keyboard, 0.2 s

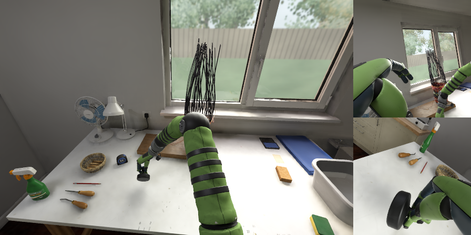R -183 761 666, 1 100 -4, -100 1 -10, 0, tips 17 38 147, 15 55 143, 7 38 70. L -559 281 342, 64 68 35, -24 61 -75, 118, tips 15 27 141, 23 -110 144, 6 -110 144. Head -40 29. Camera 840, 0 49 87, 100 0 0

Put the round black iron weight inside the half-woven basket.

R> d2 r3 w1 e3
